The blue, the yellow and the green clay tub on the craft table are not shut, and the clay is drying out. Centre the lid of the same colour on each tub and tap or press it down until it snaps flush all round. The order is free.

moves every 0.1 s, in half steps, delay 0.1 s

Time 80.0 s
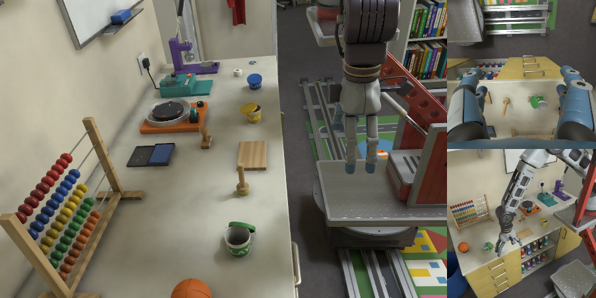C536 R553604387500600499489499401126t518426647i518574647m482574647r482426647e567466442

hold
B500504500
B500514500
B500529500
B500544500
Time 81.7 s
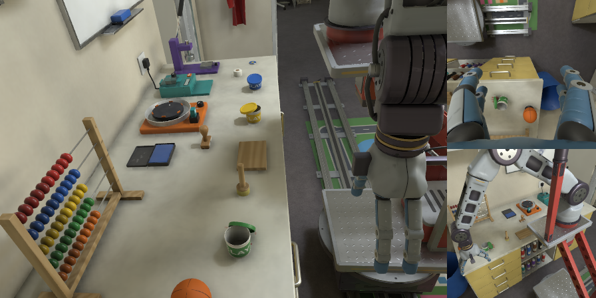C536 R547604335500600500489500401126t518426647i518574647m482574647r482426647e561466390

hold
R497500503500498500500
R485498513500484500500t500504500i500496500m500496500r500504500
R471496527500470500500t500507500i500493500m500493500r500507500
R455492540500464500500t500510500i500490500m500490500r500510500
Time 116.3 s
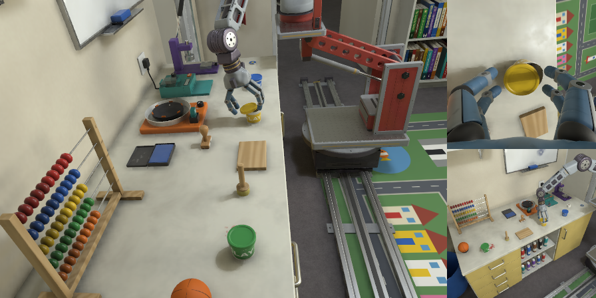C536 R504643510525597497593475471078t519453646i518546647m482546647r482454647e526527578

hold
Rt500504500i500497500m500496500r500503500
R498502501t500508500i500493500m500493500r500507500
Rt500510500i500490500m500490500r500510500
Rt500511500i500488500m500489500r500512500
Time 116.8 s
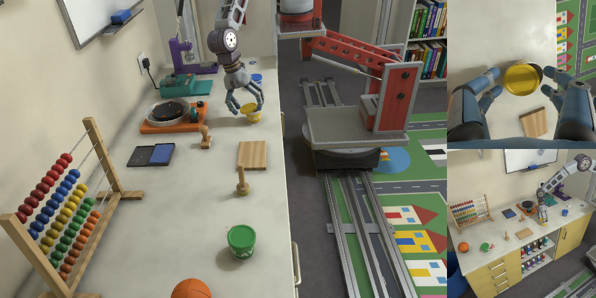C536 R504644511525597497593475471069t519458647i518543647m482542647r482457647e526527578

Rt500511500i500488500m500488500r500512500
Rt500511500i500488500m500488500r500512500
Rt500501500i500498500m500498500r500502500
Rt500509497i500485496m500485496r500515496
Rt500519494i500471491m500471491r500529491
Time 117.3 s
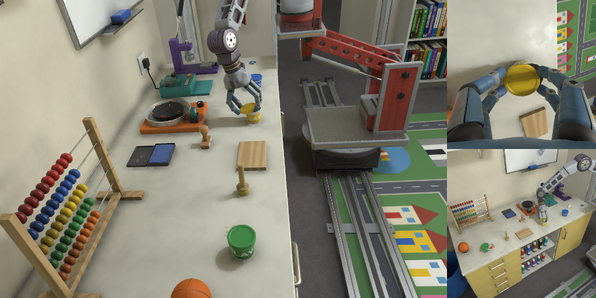C536 R504644511525597497593475471052t519466647i518534647m482535647r482465647e526527578

Rt500527491i500463486m500462486r500538486
Rt500526492
Rt499525492
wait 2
R500496500501500504500
R500488500502500512500
R506478498501500517500
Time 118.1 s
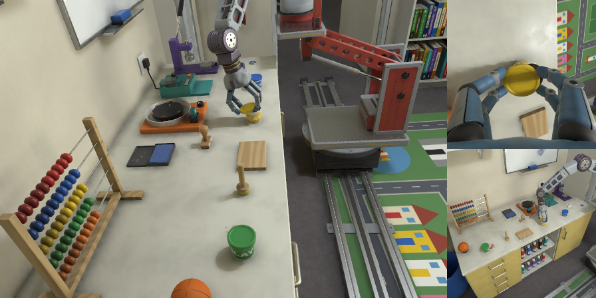C536 R503644511524597497593476471049t519468646i518533646m482533646r482467646e527527578

R517472496501500523500
R525474495502500527500
R526482494502500527500
R517492496504500520500
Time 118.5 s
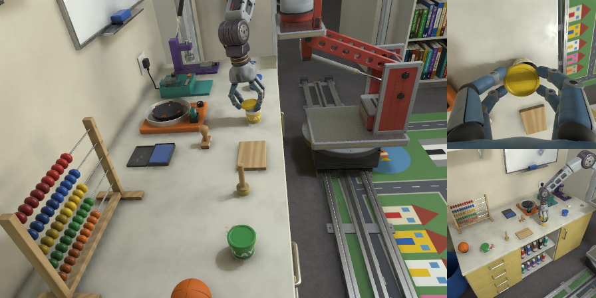C536 R506639510509600498595491471049t519468646i518533646m482533646r482467646e534519578

R509496498
R503500500501500504500
hold
hold
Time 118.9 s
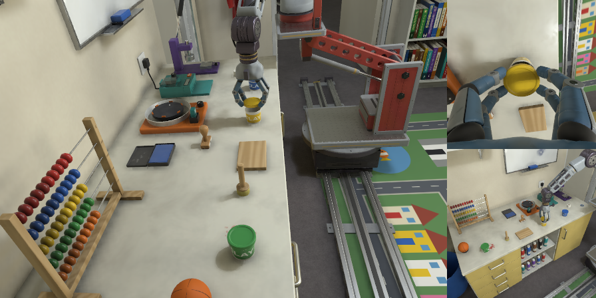C536 R508638510500600500596500471049t519468646i518533646m482533646r482467646e538517577

R498508501
R500518503
R500524503
R501520502
